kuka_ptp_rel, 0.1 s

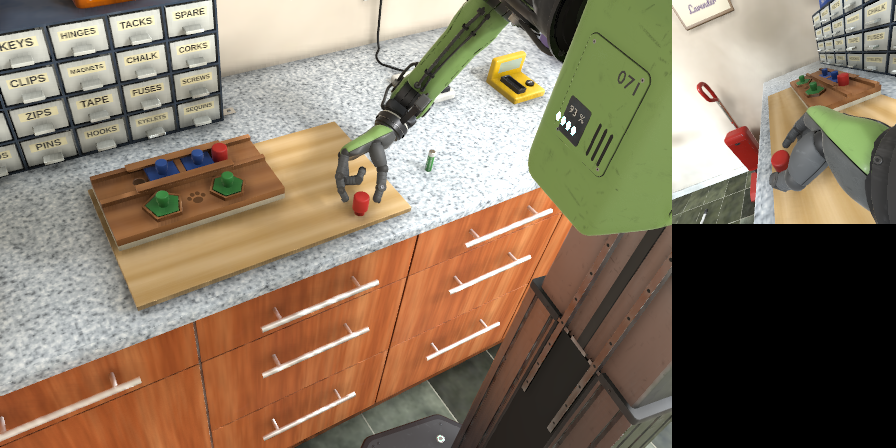R joints -56 51 71 53 95, 141 -397 963, 23 76 -60, 96 -29 0, 27, tips 15 17 124, 15 76 125, 6 44 74, -10 41 66. Torso joints 927. Base. Camera 528 334 1722, -30 -63 -71, -93 35 8

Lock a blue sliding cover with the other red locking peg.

GRIP(19.9)
SET_thumb({thumb_x 0.0, thumb_y 5.4, thumb_z 0.0})
SET_index({index_x 0.0, index_y -5.4, index_z 0.0})
